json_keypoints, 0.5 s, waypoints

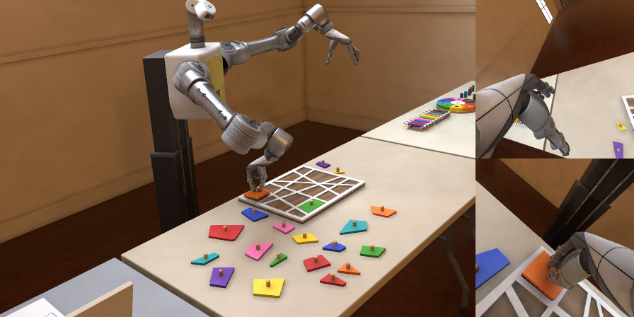R 315 -181 52, 1 -8 -100, -95 32 -4, 6, tips 17 38 134, 26 61 136, 7 60 136, -11 45 66. L 625 265 476, 0 0 -100, -100 0 0, 104, tips 9 10 133, 25 -112 135, 7 -113 135, -11 -113 131. Base. Camera 740 -1994 892, -25 90 -35, 97 24 -7
{"right": {"points": [313.3, -172.1, 172.1, 327.0, -185.5, 52.9, 302.4, -177.3, 52.0], "thumb": [16.5, 38.4, 134.2], "index": [25.8, 60.7, 135.7], "middle": [7.0, 60.4, 135.6], "ring": [-10.9, 44.5, 66.3]}, "left": {"points": [625.4, 264.8, 596.2, 563.3, 264.9, 476.4, 687.0, 264.9, 476.1], "thumb": [8.8, 9.9, 133.1], "index": [24.9, -112.5, 134.8], "middle": [6.5, -112.6, 135.3], "ring": [-11.4, -113.2, 131.3]}, "base": [0.0, 0.0, 0.000]}

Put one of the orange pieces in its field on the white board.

{"right": {"points": [313.1, -168.3, 163.7, 323.4, -180.3, 44.3, 304.5, -173.9, 43.7], "thumb": [16.6, 41.7, 133.3], "index": [24.8, 58.2, 135.3], "middle": [6.9, 58.7, 134.9], "ring": [-10.9, 44.5, 66.2]}, "left": {"points": [625.0, 264.5, 596.5, 563.0, 264.6, 476.5, 686.7, 264.6, 476.4]}, "base": [0.0, 0.2, 0.001]}
